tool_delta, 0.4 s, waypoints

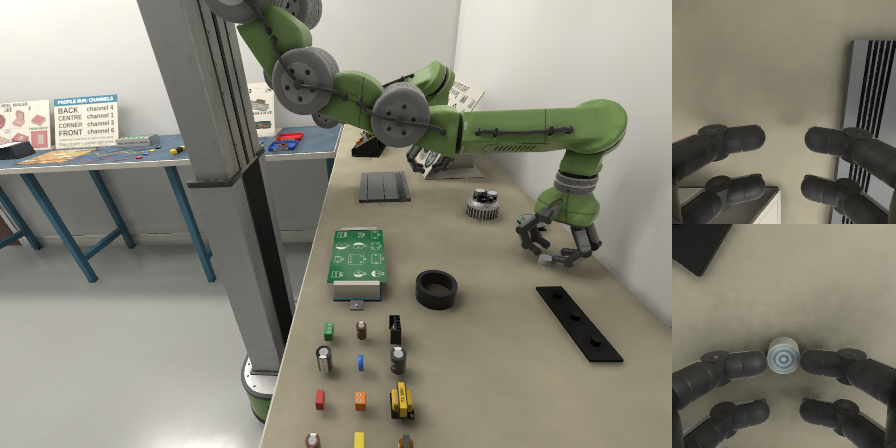R 404 402 498, 0 100 0, -59 0 81, 19, tips 18 -18 131, 18 18 131, -18 18 130, -18 -18 131. L 253 353 873, 0 100 0, -99 0 12, 24, tips 18 20 130, 18 -20 131, -18 -20 131, -18 20 131. Base. Camera 413, -4 51 86, 100 8 0

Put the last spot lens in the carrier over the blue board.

R500500500500499500492t500503500i500495499m500495500r500505500 L500500500500500501501t500501501i500499500m500500500r500500500 B500500500
